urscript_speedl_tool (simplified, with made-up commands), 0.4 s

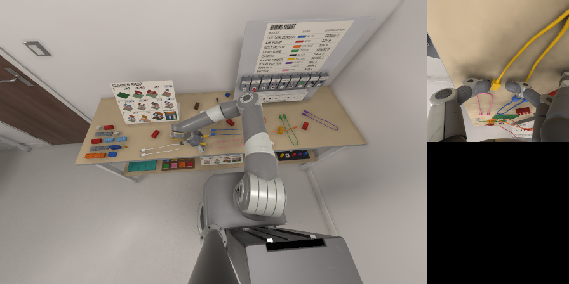R -75 919 478, 41 90 16, -24 -7 97, 27, tips 0 -26 157, 30 124 157, 0 24 160, -30 125 157. Base. Head -4 62. Camera 925, 0 88 47, 100 0 0

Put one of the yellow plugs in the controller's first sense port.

speedl(in_tool([0.000, 0.000, 0.000, 0.00, 0.00, 0.00]), a=5)
rq_move(227)
set_thumb([0.000, 0.012, 0.001])
set_index([0.000, 0.000, 0.000])
set_middle([0.000, -0.017, 0.000])
set_ring([0.000, 0.000, 0.000])
set_base([0.000, 0.000, 0.000])
set_head([0.00, 0.00])
